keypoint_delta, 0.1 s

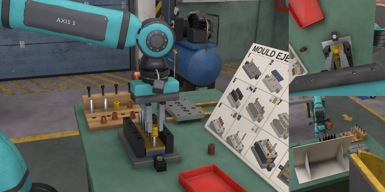R 23 334 708, 0 100 0, -96 0 -29, 18. Camera 431, 0 34 94, 100 1 0

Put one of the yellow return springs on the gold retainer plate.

R500507500482500495517500505
